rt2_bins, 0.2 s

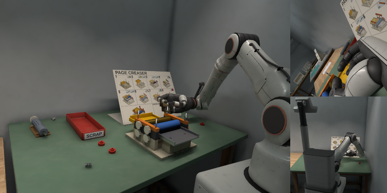R 533 54 139, -66 75 0, 75 66 0, 7, tips 24 46 154, 25 87 157, 9 61 105, -14 57 94, -30 56 84. Base. Camera -150 534 335, 87 -45 -20, -44 -89 8

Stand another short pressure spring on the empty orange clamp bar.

0 127 123 134 128 128 107 242 128 128 128 128 128 128 128 128 128 128 128 128 128 128 128 128 128 128
